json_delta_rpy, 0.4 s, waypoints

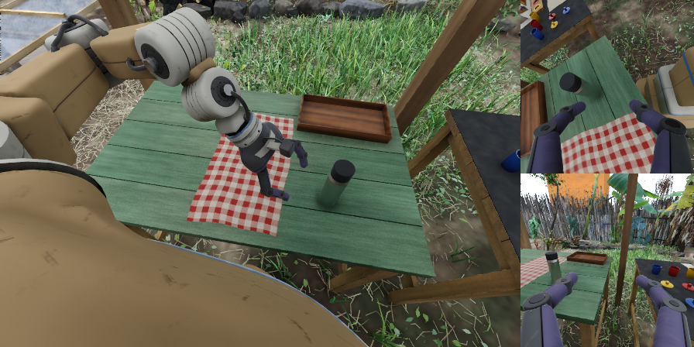R 314 -405 1054, 86 50 -10, 50 -87 0, 87, tips 0 -52 146, 0 51 147. L 319 99 1040, 23 -56 -79, -96 1 -28, 65, tips 0 41 146, 0 -40 147. Base. Head 31 57. Camera 75 32 1425, 47 29 -83, 52 -86 0

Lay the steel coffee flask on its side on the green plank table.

{"right": {"position": {"x": 0.5, "y": 3.3, "z": 1.2}, "rotation": {"roll": -0.1, "pitch": 0.0, "yaw": -0.2}, "thumb": {"thumb_x": 0.0, "thumb_y": 0.2, "thumb_z": 0.0}, "index": {"index_x": 0.0, "index_y": 0.4, "index_z": 0.0}}, "left": {"position": {"x": 0.1, "y": 3.4, "z": -0.3}, "rotation": {"roll": -0.1, "pitch": 0.0, "yaw": 0.0}, "thumb": {"thumb_x": 0.0, "thumb_y": 0.8, "thumb_z": 0.4}, "index": {"index_x": 0.0, "index_y": -0.3, "index_z": 0.0}}, "base": {"forward": -4.6, "left": 73.6, "turn_left": 6.6}}
